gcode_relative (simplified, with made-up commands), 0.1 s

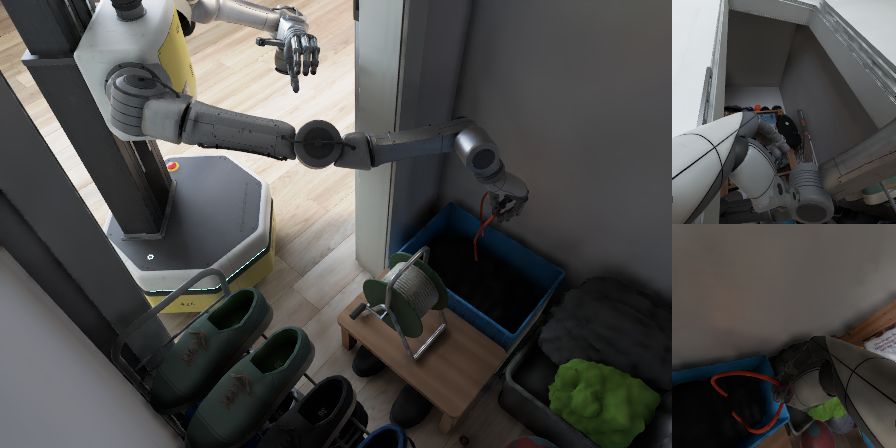R 898 -312 559, -8 -1 -100, 99 -9 -8, 0, tips 18 46 135, 26 52 135, 5 55 136, -11 51 132. L 425 -118 832, 1 -93 -36, -31 34 -89, 53, tips 13 -16 134, 25 -85 136, 6 -86 135, -11 -87 131. Camera 507 -1106 1541, -1 62 -79, 100 -3 -3

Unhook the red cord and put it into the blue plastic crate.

T1 G91 G1 X-0.2 Y0.0 Z-10.2
T2 G91 G1 X0.3 Y0.1 Z-9.4 A0.0 B0.0 C0.0 S53.1
